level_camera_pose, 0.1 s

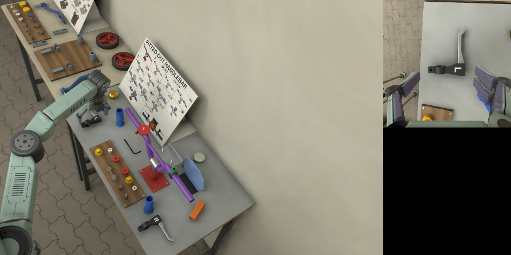R -280 1207 973, -20 98 7, 75 11 65, 110. Base. Camera 1263, 11 78 62, 99 -14 0
R430802493480598507575511565110 B500500500

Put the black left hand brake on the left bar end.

R430804493
